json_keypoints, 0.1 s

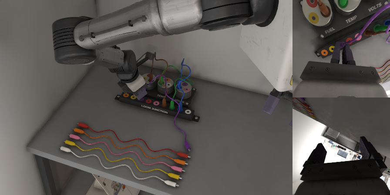R 126 -67 983, -36 61 -71, -31 -79 -52, 94. L 449 278 898, 10 -36 -93, -96 -28 0, 10. Base. Camera -582 568 1827, 71 -22 -66, -29 -96 0
{"right": {"points": [168.7, -140.4, 1068.1, 143.7, -22.1, 1013.0, 108.1, -112.4, 953.2]}, "left": {"points": [436.3, 320.8, 1009.3, 434.1, 273.7, 897.9, 463.4, 282.1, 898.0]}, "base": [0.0, 0.0, 0.000]}

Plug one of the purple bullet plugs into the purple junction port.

{"right": {"points": [168.8, -140.2, 1068.0, 143.8, -21.9, 1013.0, 108.2, -112.2, 953.2]}, "left": {"points": [434.4, 321.4, 1003.3, 437.2, 275.7, 891.9, 456.5, 281.3, 892.0]}}
